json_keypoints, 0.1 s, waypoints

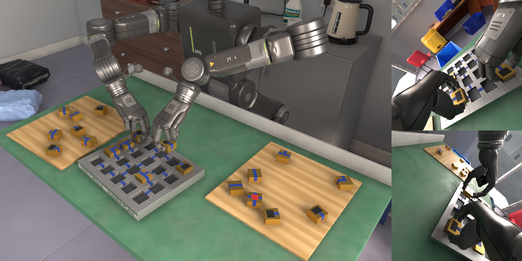R 522 93 51, 0 0 -100, 2 100 0, 30, tips 16 24 124, 23 70 125, 7 70 125, -10 43 56, -22 42 51. L 519 229 83, 0 0 -100, -100 2 0, 31, tips 15 -24 124, 23 -69 126, 6 -69 125, -10 -43 56, -22 -42 51. Base. Camera 1071 874 704, -59 -57 -57, -69 72 0
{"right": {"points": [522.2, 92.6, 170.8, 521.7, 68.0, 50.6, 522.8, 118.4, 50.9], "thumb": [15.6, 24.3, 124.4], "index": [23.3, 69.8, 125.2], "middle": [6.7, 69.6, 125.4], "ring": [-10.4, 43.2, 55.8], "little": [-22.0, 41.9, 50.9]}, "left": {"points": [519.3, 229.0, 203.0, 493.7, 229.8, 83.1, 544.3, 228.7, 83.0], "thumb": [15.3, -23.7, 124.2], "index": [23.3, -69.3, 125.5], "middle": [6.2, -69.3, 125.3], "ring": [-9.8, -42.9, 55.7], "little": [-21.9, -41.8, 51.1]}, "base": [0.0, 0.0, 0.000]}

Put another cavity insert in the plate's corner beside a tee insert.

{"right": {"points": [521.2, 92.8, 162.5, 521.0, 75.5, 42.5, 522.0, 110.7, 42.6], "thumb": [17.6, 48.4, 116.9], "index": [21.9, 57.7, 122.1], "middle": [6.1, 58.0, 121.3], "ring": [-10.6, 43.6, 55.6], "little": [-21.2, 40.8, 52.3]}, "left": {"points": [518.6, 230.2, 203.9, 501.4, 229.8, 83.9, 536.3, 228.8, 84.0], "thumb": [17.2, -45.7, 117.7], "index": [22.1, -57.9, 122.4], "middle": [6.0, -60.2, 122.2], "ring": [-10.0, -42.8, 55.6], "little": [-21.2, -41.0, 51.0]}, "base": [0.0, 0.3, 0.000]}
